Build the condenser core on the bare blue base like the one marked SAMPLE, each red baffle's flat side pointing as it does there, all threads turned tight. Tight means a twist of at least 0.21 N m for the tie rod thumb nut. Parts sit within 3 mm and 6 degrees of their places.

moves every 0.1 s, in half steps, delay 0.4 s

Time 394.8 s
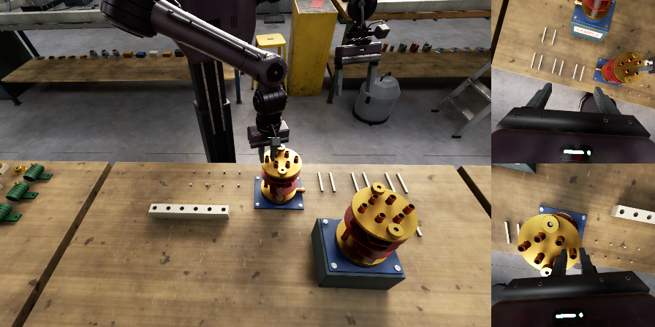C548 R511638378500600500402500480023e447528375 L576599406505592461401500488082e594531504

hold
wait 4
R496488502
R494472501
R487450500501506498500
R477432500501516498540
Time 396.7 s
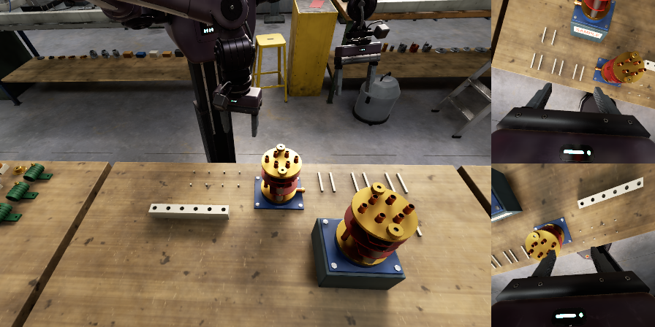C548 R489605376501600500406501533076e418512375 L576599406505592461401500488082e594531504

R440506496502528501500
R463504499500516503500
R484500501499508502500
hold
hold
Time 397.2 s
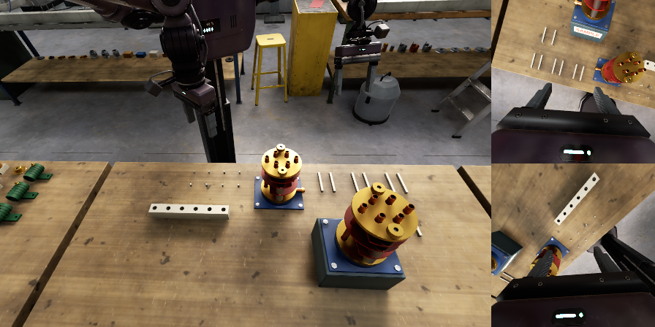C548 R464600374501600500432501573080e392512381 L576599406505592461401500488082e594531504

hold
hold
hold
hold
R499500502
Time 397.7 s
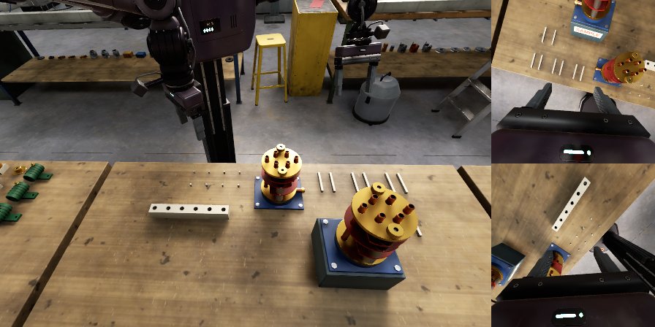C548 R459601373500600500438500578080e388514382 L576599406505592461401500488082e594531504

hold
hold
hold
hold
hold
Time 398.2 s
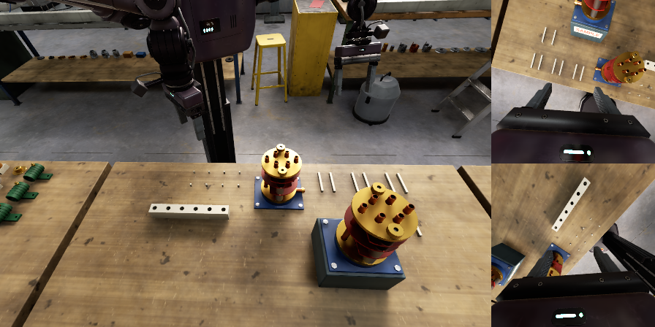C548 R459601373500600500438500578080e388514382 L576599406505592461401500488082e594531504

hold
hold
hold
hold
hold
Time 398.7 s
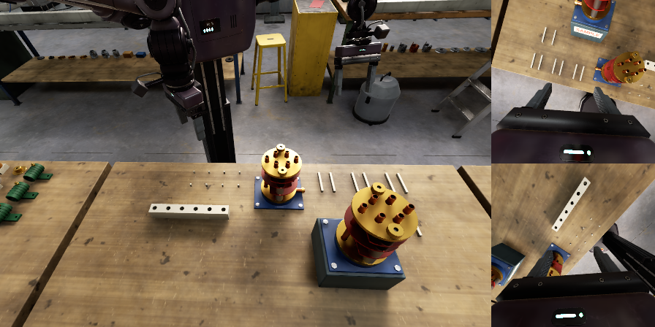C548 R459601373500600500438500578080e388514382 L576599406505592461401500488082e594531504

done
